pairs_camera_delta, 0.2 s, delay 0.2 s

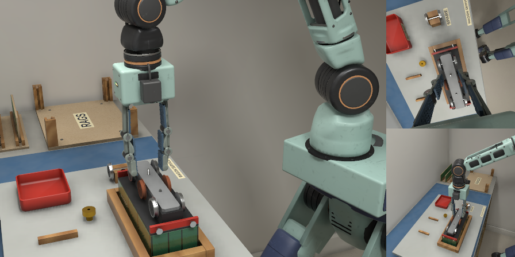R -83 59 986, 1 93 37, 93 -15 33, 45. Base. Camera 568, 0 -93 -37

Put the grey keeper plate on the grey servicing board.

position x=+1 y=+9 z=+5 | base forward=+0 left=+0 turn_left=+0.0
